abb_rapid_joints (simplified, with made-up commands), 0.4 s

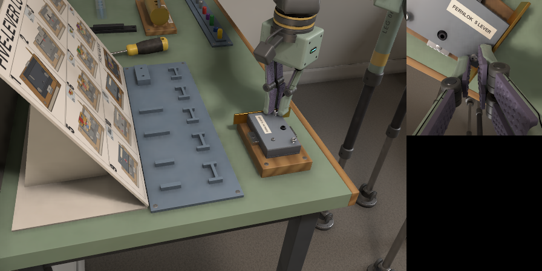R joints 49 102 -76 107 106 -99 -134, 684 49 62, 0 0 -100, 26 -97 0, 8. Torso joints 586. Camera 1123 472 467, -43 -65 -63, -85 53 3
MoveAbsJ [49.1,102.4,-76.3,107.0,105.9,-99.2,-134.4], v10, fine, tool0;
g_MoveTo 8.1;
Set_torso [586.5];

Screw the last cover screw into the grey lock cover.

MoveAbsJ [49.1,108.4,-80.9,106.3,110.3,-93.3,-80.3], v60, fine, tool0;
g_MoveTo 0.3;
